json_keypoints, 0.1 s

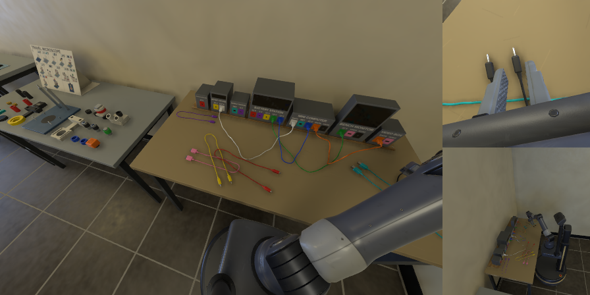R 387 -380 63, -44 26 -86, 52 85 -1, 25. Base. Camera 12 175 593, 58 19 -79, 31 -95 0
{"arm": {"points": [439.8, -411.4, 165.7, 375.5, -398.9, 62.7, 399.0, -360.6, 62.4]}, "base": [0.0, 0.0, 0.000]}

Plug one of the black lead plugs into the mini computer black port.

{"arm": {"points": [436.0, -410.0, 160.4, 372.2, -397.5, 57.0, 395.9, -359.3, 56.8]}}
